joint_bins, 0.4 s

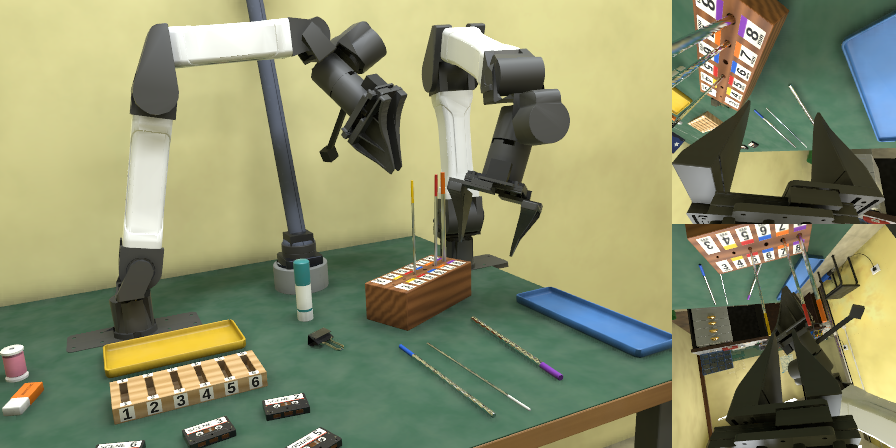R joints 87 12 76 59 127 49, 156 115 1008, 63 41 -66, -48 87 9, 19. L joints 13 -9 115 66 69 -32, 275 210 892, 5 -38 -92, 73 64 -23, 75. Camera 987 -324 1137, -90 37 -23, 39 92 -6

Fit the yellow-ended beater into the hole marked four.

114 133 128 128 121 112 54 128 128 128 128 128 128 255
